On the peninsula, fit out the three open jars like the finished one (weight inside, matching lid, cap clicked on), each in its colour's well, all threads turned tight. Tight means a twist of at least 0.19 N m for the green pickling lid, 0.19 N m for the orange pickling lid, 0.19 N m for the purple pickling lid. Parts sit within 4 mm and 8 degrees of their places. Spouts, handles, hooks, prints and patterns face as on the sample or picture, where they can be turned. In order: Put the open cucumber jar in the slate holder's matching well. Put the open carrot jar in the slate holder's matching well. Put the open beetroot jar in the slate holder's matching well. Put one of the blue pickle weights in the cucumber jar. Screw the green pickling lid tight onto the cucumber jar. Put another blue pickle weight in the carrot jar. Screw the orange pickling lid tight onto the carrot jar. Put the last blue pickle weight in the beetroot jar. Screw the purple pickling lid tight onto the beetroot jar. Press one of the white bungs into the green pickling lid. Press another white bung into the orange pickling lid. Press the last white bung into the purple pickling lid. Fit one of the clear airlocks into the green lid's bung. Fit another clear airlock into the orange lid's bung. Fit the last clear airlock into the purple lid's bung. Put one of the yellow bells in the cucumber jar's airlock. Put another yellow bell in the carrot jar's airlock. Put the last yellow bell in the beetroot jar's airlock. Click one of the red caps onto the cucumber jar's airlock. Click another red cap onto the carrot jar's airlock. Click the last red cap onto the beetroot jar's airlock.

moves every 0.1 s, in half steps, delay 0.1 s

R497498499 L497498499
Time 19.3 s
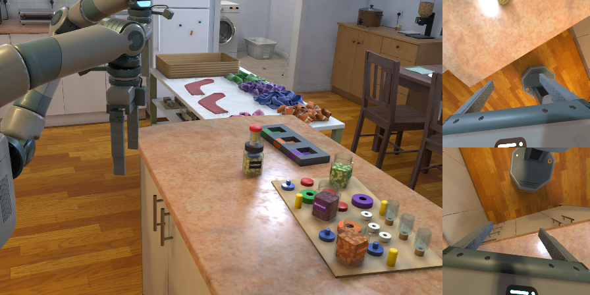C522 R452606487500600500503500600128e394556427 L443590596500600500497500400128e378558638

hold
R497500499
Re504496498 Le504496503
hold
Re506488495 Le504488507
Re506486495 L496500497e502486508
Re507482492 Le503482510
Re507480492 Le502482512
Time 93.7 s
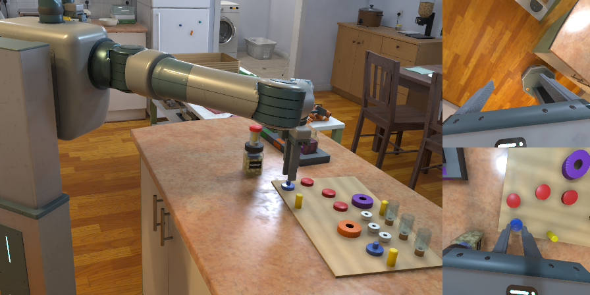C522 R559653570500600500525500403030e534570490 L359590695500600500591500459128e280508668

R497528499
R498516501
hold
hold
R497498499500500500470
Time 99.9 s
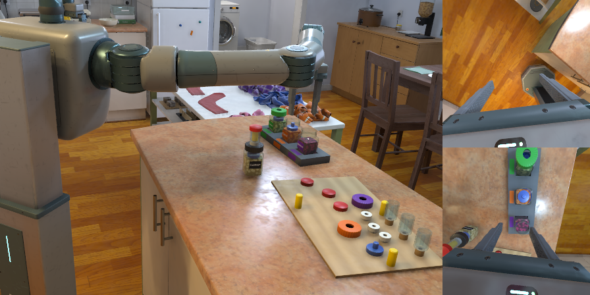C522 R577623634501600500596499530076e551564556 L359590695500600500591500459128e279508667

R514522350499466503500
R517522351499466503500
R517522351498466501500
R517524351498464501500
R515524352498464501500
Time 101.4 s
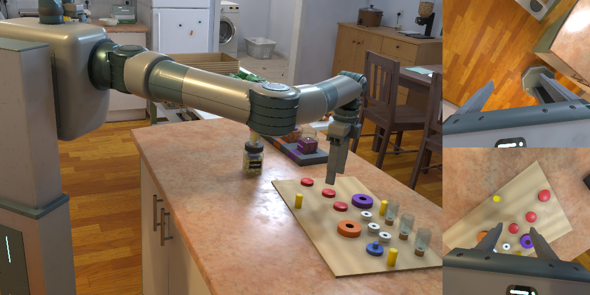C522 R588641545500600501549500587076e530572485 L359590695500600500591500459128e280508668

R515542357499464498500e450506443
R514544359498466501500e454506452
R513548378500470500500e465508464
R510548402500476500500e473510474
R504536439
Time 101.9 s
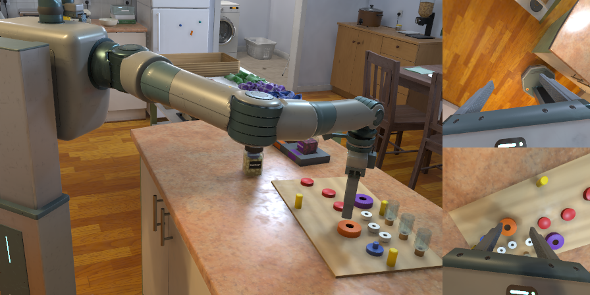C522 R591651517500600501528499596076e520573473 L359590695500600500591500459128e280508668

R502518470
R499506489497498499500
hold
hold
hold
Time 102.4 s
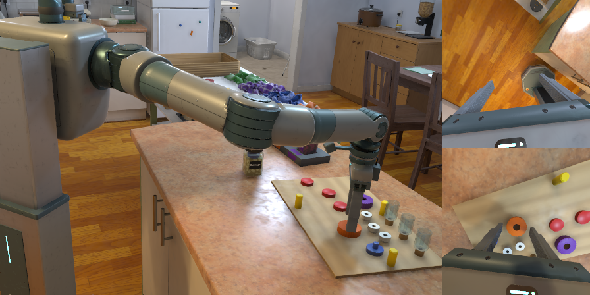C522 R591655512500600500523500597076e518574472 L359590695500600500591500459128e280508668

R498514501
R498528501
R498536501
R497532499
R497520499
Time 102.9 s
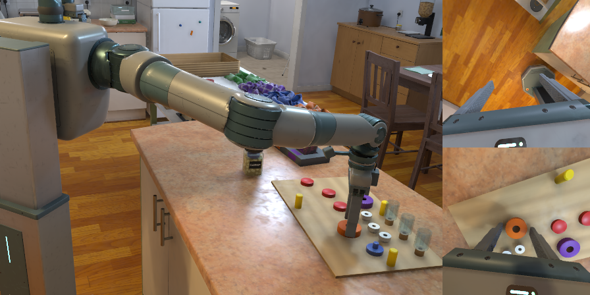C522 R592659512500600500523500597076e519574472 L359590695500600500591500459128e280508668

hold
hold
R497498499502500499460
R497498499502500499460
R497498499500500500460
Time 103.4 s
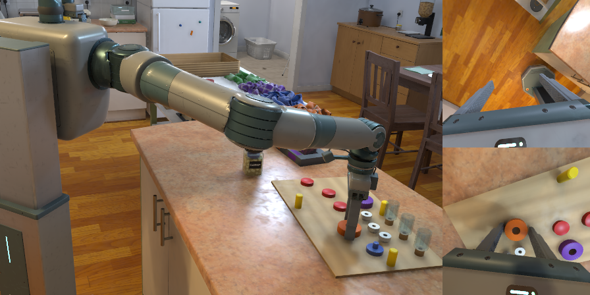C522 R592661512500600500523500597060e519575473 L359590695500600500591500459128e280508668

R497498499500500500490
R498494501500500500490
R497472511500500500490e500500500
R495446525500498500500e504494503
R489428557500494500500e510494511
R486420589500486500500
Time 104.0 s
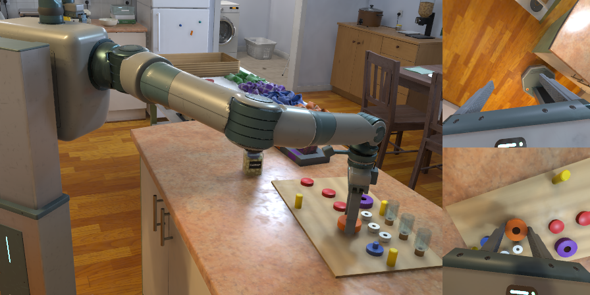C522 R591657514500600500523500597059e519575473 L359590695500600500591500459128e280508668

R482426616500478500500
R482436629500470500500
R478446636500464500500e549490555
R478452638500462500500e550498562
R479458640500460500500
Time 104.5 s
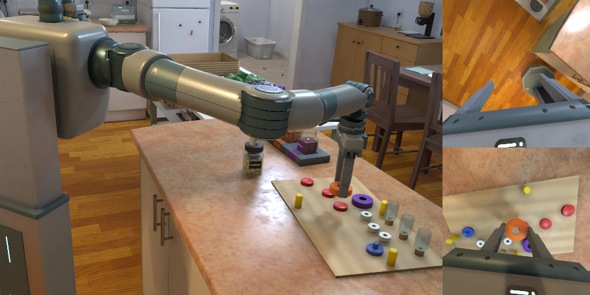C522 R589643538500600500505500600059e525572479 L359590695500600500591500459128e280507668

R479460640501460502500
R480464642501460502500
R478468643501462502500
R478472643502462499500
R478474643502462499500
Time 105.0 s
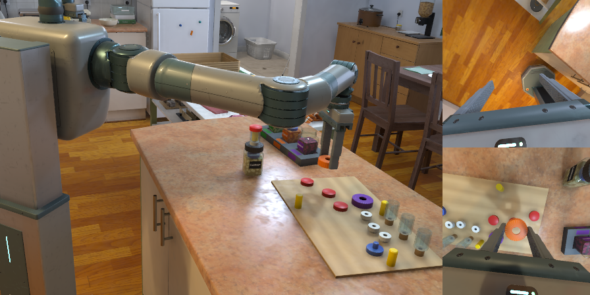C522 R585636567500600500478500597059e537570495 L359590695500600500591500459128e280508668

R478474643502462499500
R479476644502462499500
R477478645502462499500
R477480645500460500500
R477482645500460500500e529486629 Le504500503
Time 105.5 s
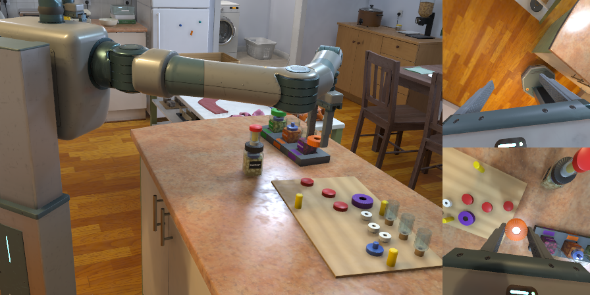C522 R582632596500600500452500588059e546569516 L359590695500600500591500459128e280508668

R478484643500460500500e524484632
R479486644502462499500e517480636
R479486644502462499500e511488637
R479490644502462499500e504490640
R477492645502462499500
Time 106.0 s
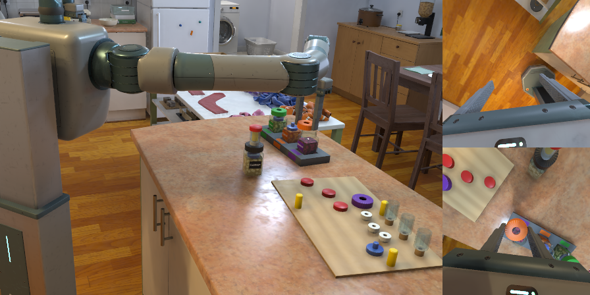C522 R578629626499600500430500571059e551566543 L359590695500600500591500459128e280508667

R477500645501462497500
R477504641501462497500
R481514623501468497500
R484522599502474499500
R489520560502484499500
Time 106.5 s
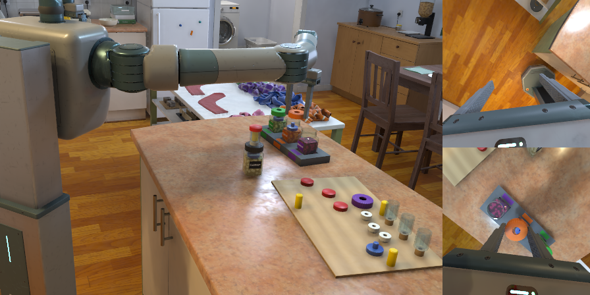C522 R574631654500600499414500552059e549565571 L359590695500600500591500459128e280507668

hold
R497502508
hold
hold
hold
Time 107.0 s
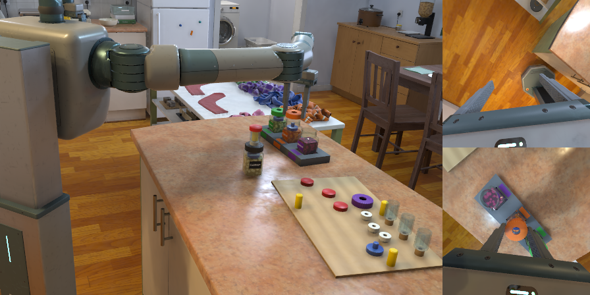C522 R574633660500600500412500547059e548566578 L359590695500600500591500459128e279507667

hold
R499506498
R499514498
R499524498
R499530498
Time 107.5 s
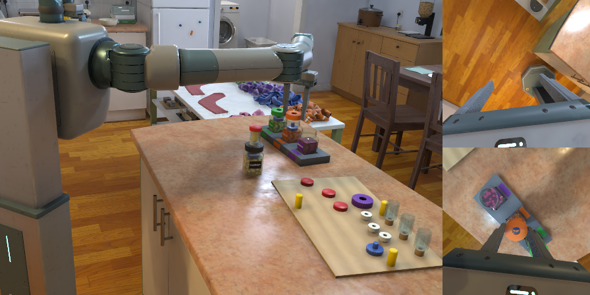C522 R574634660500600500412500547059e548567579 L359590695500600500591500459128e279507667

R499524498
R499516498500508500500
R497506499500546500500
R497506499500590500500
R499506498500624500500e500500509
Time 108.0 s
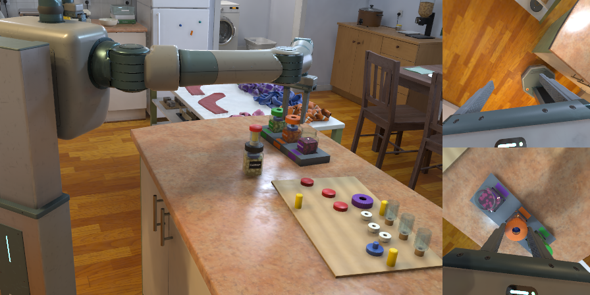C522 R574638660500600500418500557059e548569579 L359590695500600500591500459128e280507667

R499506498500642500500
R499506498500646500500
R499504498500648500500
R499504498500648500500
R499504498500650500500
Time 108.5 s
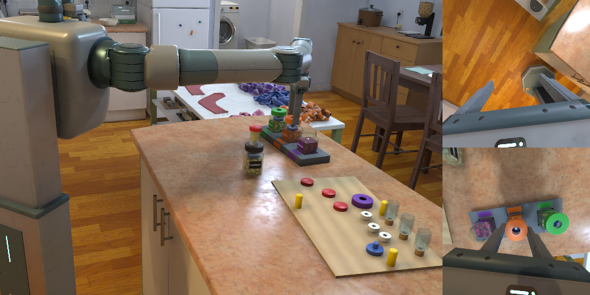C522 R574638660500600500501500600059e548568579 L359590695500600500591500459128e280507668

R499504498500650500500e498498505 Le505500502
R499504498502650499500
R499504498502650499500
R499504498500648500500
R499504498500648500500
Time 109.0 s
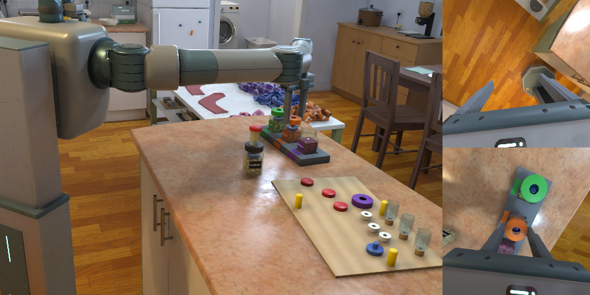C522 R574638660500600500586500550059e547568579 L359590695500600500591500459128e280507667

R499504498502648499500
R499504498502650499500
R499504498500650500500e498498505 Le503500501
R499504498499650498500
R499504498499648498500
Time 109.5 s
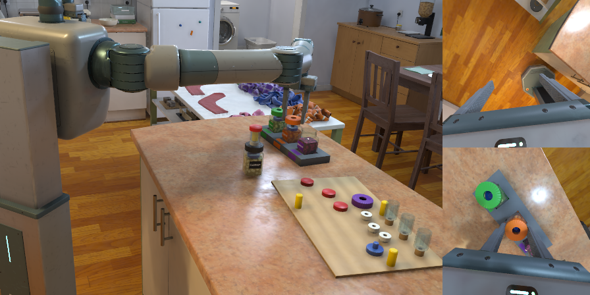C522 R574638660500600500588500452059e547568579 L359590695500600500591500459128e280507667

R499504498499648498500
R499504498499650498500
R498504496499650498500
R498504496499650498500
R498504496500648500500e497496504
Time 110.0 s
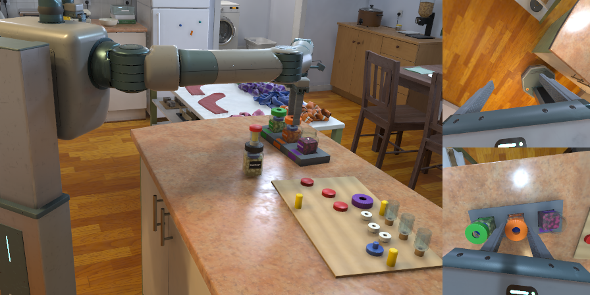C522 R574638660500600500503500400059e547568579 L359590695500600500591500459128e280507667

R499504498500648500500
R499502498500648500500
R499502498499650498500
R499502498499650498500
R499502498500642500500
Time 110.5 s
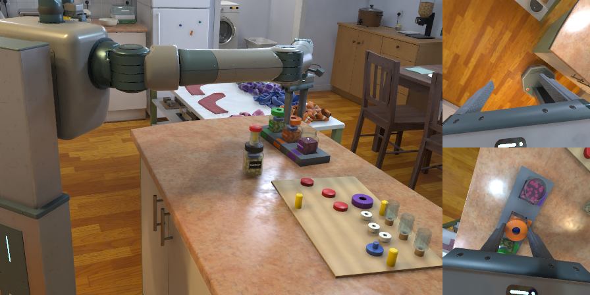C522 R574639660500600500416500446059e548567579 L359590695500600500591500459128e280507667

R499502498500604500500
hold
hold
hold
hold
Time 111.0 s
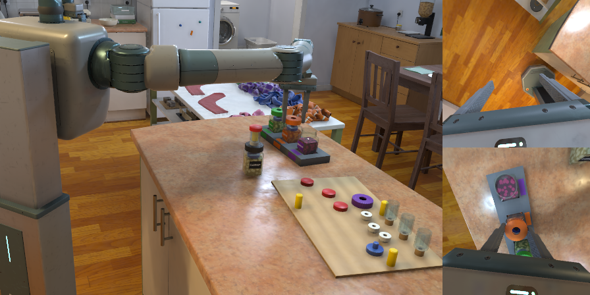C522 R574639660500600500400500498059e548568579 L359590695500600500591500459128e280507667

hold
R499498498500500500500
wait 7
R499498498500500500510
R499498498500500500509
hold
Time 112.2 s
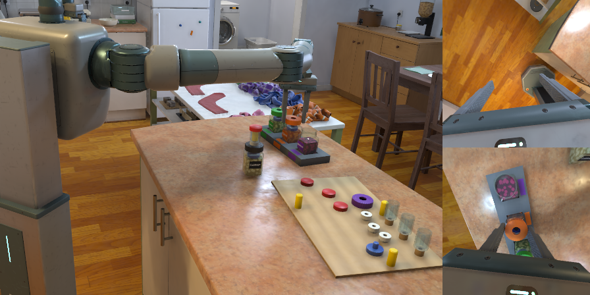C522 R574639660500600500400500498069e548568579 L359590695500600500591500459128e280507667

hold
R496498497500490500500
R496500497499452498500
R497500499499408498500
R499500498500374500500
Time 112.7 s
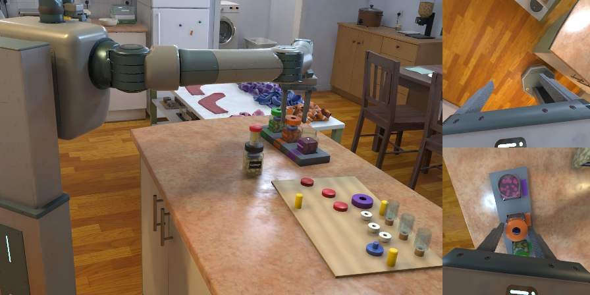C522 R574639660500600500401500485068e548568579 L359590695500600500591500459128e280507667

R497500499500360500500
R499498498500354500500
R499498498500354500500
R499496498500354500500
R497498499500354500500
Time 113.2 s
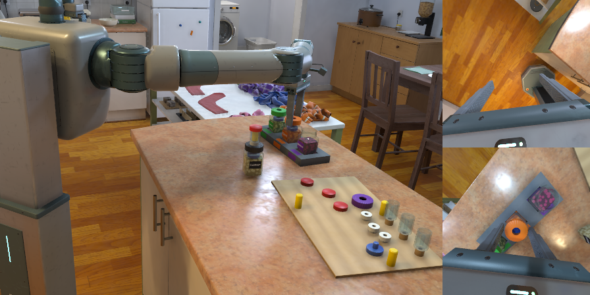C522 R574639660500600500457500410068e548569579 L359590695500600500591500459128e280507667

R497498499500354500500e499498507
R497498499500352500500
R499498498500352500500
R498498496500352500500
R498498496500354500500
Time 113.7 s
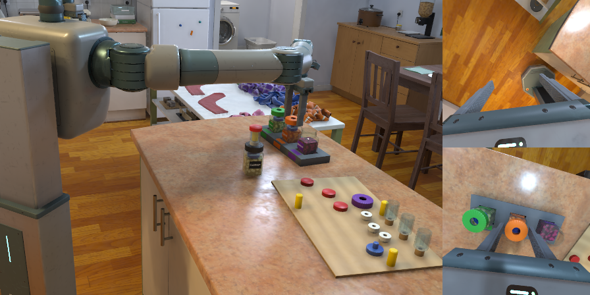C522 R574639660500600500555500417068e548569579 L359590695500600500591500459128e280507667

R498498496500354500500
R497498499500354500500
R497498499500354500500
R497496499501354502500e497496508 Le506500503
R497496499501354502500
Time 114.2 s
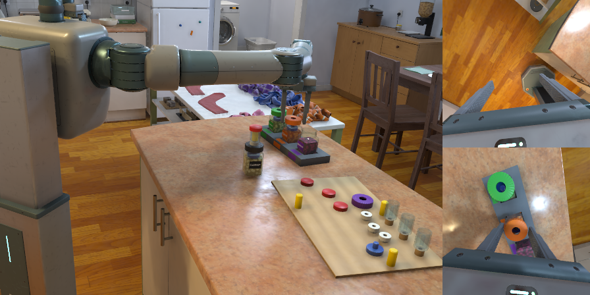C522 R574639660500600500600500504068e548569579 L359590695500600500591500459128e280507667

R499496498500354500500
R499498498500364500500
R499498498500402500500
hold
hold
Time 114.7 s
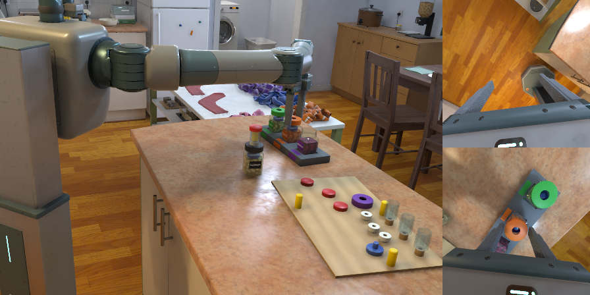C522 R574639660500600500560500580068e548569579 L359590695500600500591500459128e280507667

R496498497500494500460
R498498496500498500460
R499498498500500500460
R499498498500500500490
R497498499500510500490
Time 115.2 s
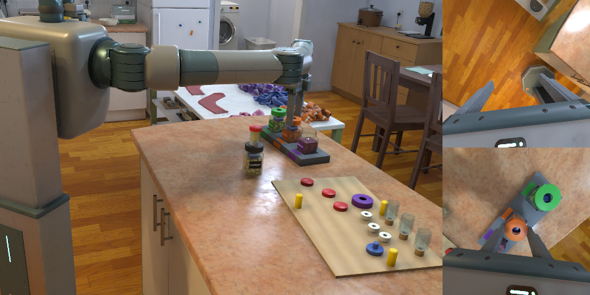C522 R574639660500600500556500583059e548569579 L359590695500600500591500459128e280507667

R497498499499548498490
R499498498499588498500
R499498498500620500500
R499498498500632500500
R499498498500636500500e499498507
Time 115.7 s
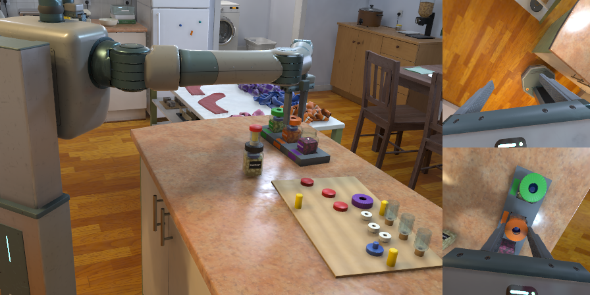C522 R574639660500600500587500549059e548569579 L359590695500600500591500459128e280507667

R499498498500638500500
R499498498499638498500
R499498498499638498500
R499498498499638498500
R499498498501638497500
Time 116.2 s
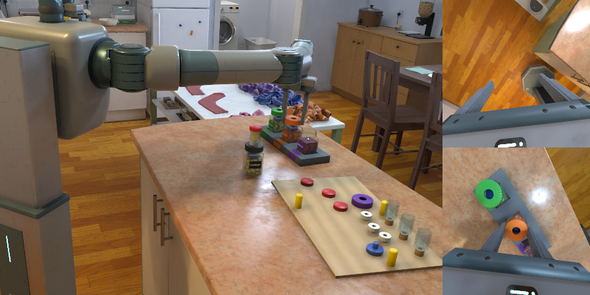C522 R574639660500600500590500456059e547569579 L359590695500600500591500459128e280507667

R499498498501638497500e501496506
R499498498501638497500
R499498498500638500500
R499498498500636500500
R499498498500636500500
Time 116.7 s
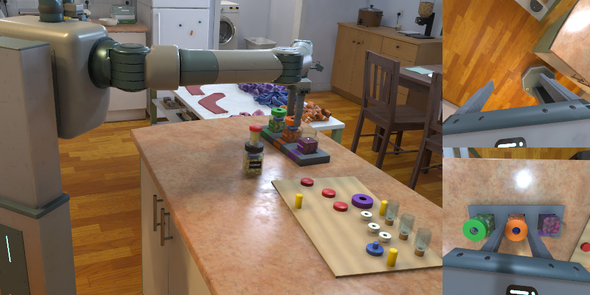C522 R574640660500600500515500401059e548569579 L359590695500600500591500459128e280507667

R499498498499638498500
R498498496499638498500
R498498496500632500500e498496505 Le506500503
R498498496500608500500
R498498496500580500500
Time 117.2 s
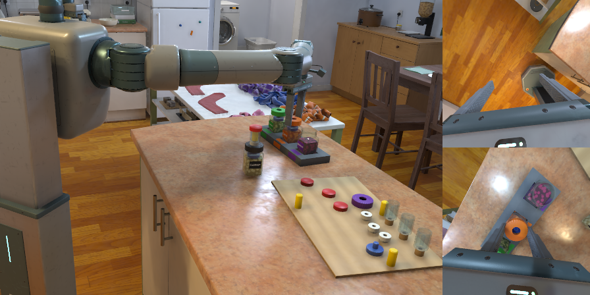C522 R574640660500600500429500429059e548569579 L359590695500600500591500459128e280507667

R498498496499554498500
R499498498500534500500
R499498498500520500500
hold
hold
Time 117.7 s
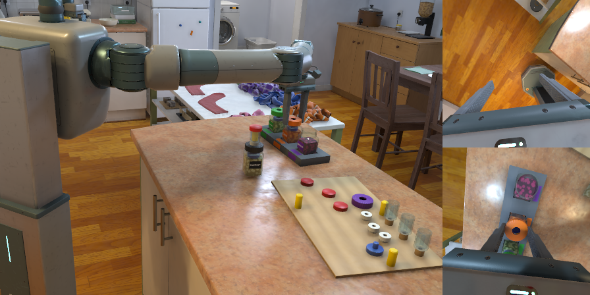C522 R574640660500600500411500455059e548568579 L359590695500600500591500459128e280507667

hold
R499498498500502500512
hold
hold
hold
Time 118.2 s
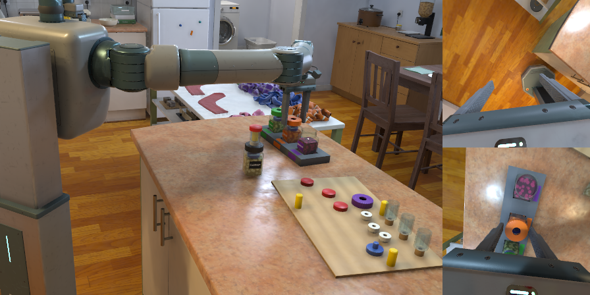C522 R574640660500600500410500456071e548568579 L359590695500600500591500459128e280507667

R497466499
R497436495
R503410467500496500500
R508408433500490500500
R517428394500482500500
R522454369500474500460
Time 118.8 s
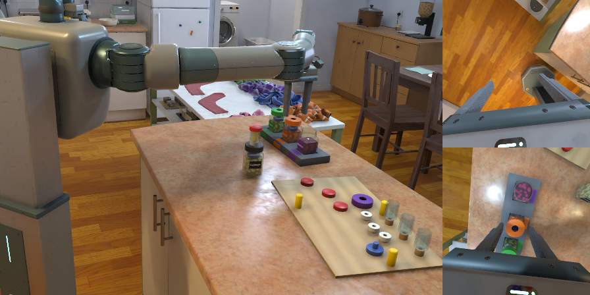C522 R574629656500600500411500454071e549564575 L359590695500600500591500459128e280507667

R523478355500470500460
R523494350500468500461
R523500350498466501500
R523506350498466501500
R523510350498468501500
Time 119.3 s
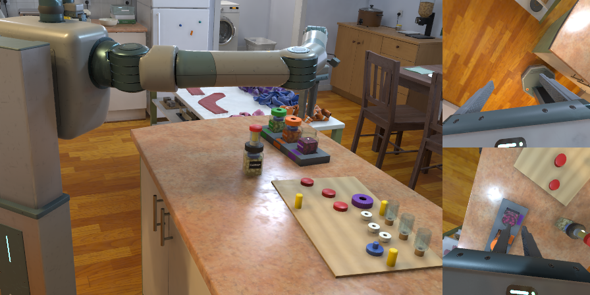C522 R579624629500600501422501437030e551564548 L359590695500600500591500459128e280507667

R523512350500468500500
R523514350500468500500
R523516350500468500500
R522520353498468501500
R522520353498468501500
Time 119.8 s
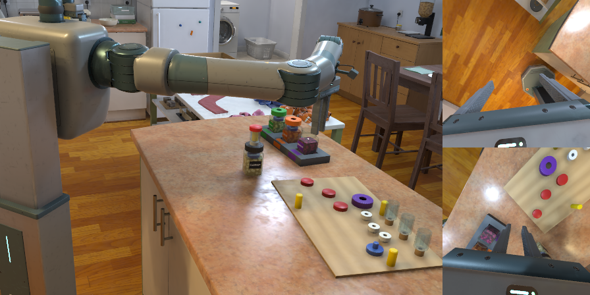C522 R584627598500600501438501421030e548567521 L359590695500600500591500459128e280507667

R522522353498468501500e460516399
R521522351500468500500e457520401 Le501506502
R521524351500466500500e453522407
R522524353500466500500
R522528353500466500500
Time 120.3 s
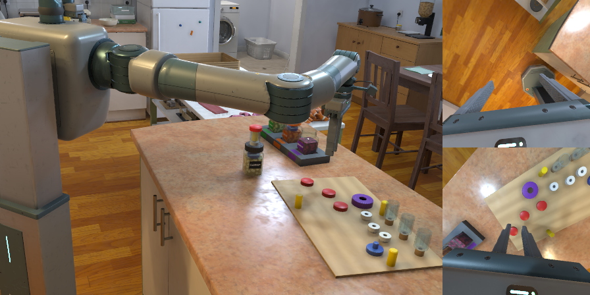C522 R589631568500600500458500409030e539571499 L359590695500600500591500459128e280507667

R523528355499468498500
R522530353499468498500e452510430
R522530353497468499500e454512438
R522530353500468500500e454512443
R522530353500468500500e458510450
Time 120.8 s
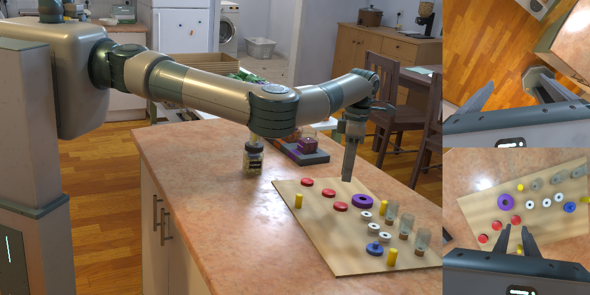C522 R594638539500600500480500402030e529573484 L359590695500600500591500459128e280507667

R522532353500468500500e464508458
R523536355499466498500e467506463
R521538356499466498500e470506468
R520538358499468498500e479510477
R518538375499472498500e485512485
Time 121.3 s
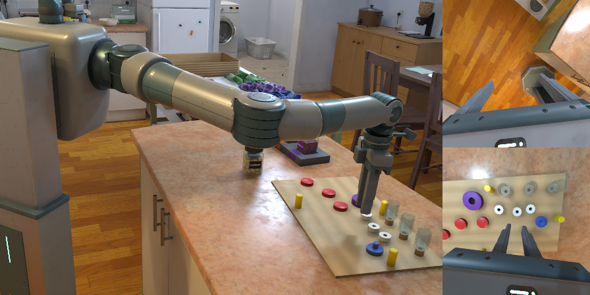C522 R599645510500600501503501400030e521575475 L359590695500600500591500459128e280508667

R516536397499478498500
R510526434
R504512464
hold
hold
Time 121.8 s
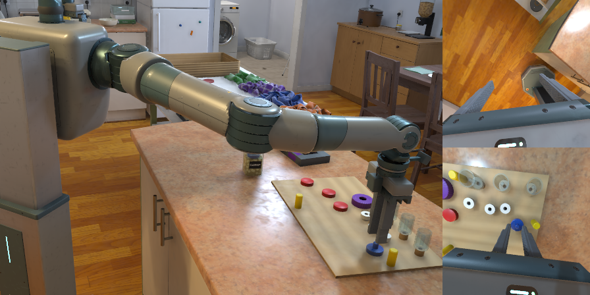C522 R602652491500600501517501401030e519577473 L359590695500600500591500459128e280507668

hold
hold
R498512501
R499526503
R499532503
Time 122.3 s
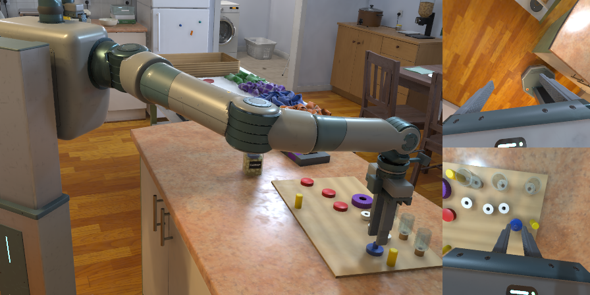C522 R602653490500600500517500401030e519577473 L359590695500600500591500459128e280507668

R498528501
R497516499
hold
hold
R497498499500498500470
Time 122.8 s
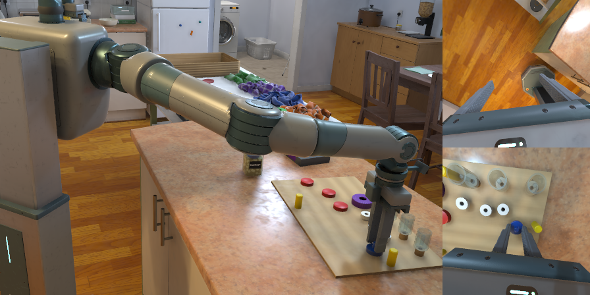C522 R602658490500600500517500401030e519578474 L359590695500600500591500459128e280507668

hold
hold
hold
R498494501
R498472510
R495448525e499488498
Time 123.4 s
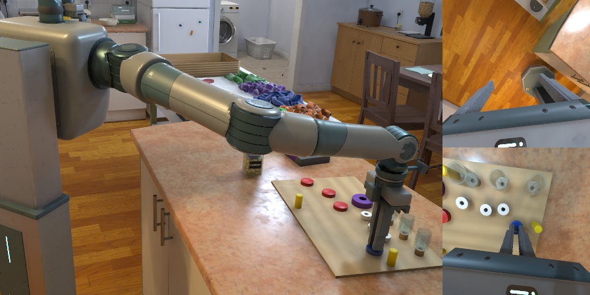C522 R602658490500600500518500402012e520578474 L359590695500600500591500459128e280507668

R490428555500494500500e500486500
R484420585500488500500e508486507
R482424611500478500500e518488518
R480434626500470500500
R480446630501462502500
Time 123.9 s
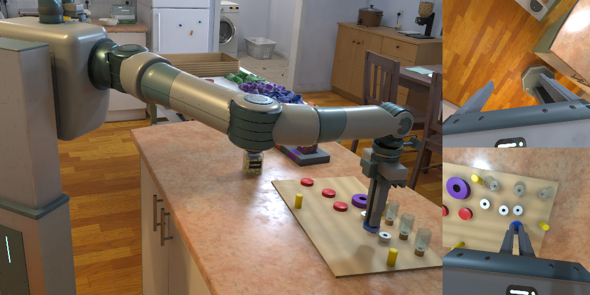C522 R601646502501600500523500403012e520575474 L359590695500600500591500459128e280507668

R479452633501460502500
R478458636501460502500e540494547
R478462638500460500500
R478464638500460500500
R479466640500460500500
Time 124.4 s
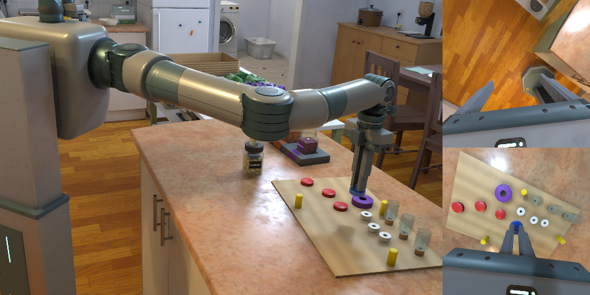C522 R597636530500600500548500412012e527573482 L359590695500600500591500459128e280507668

R479470640501462502500
R479472640503462501500
R479474640503460501500
R478476638502460499500
R477478641500460500500
